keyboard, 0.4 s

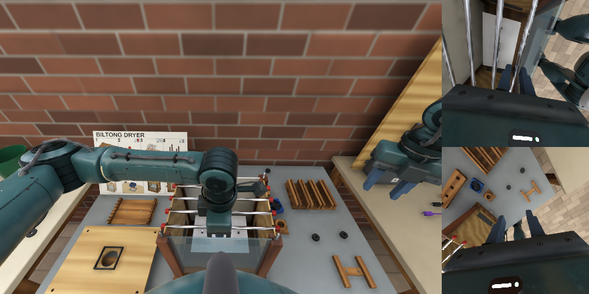R 389 352 260, 0 100 0, 88 0 -48, 44. L -3 429 203, 0 100 -1, -2 -1 -100, 18. Base. Head 0 40. Camera 711, 0 64 77, 100 0 0

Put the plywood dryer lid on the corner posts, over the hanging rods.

L> a4 r56 q1
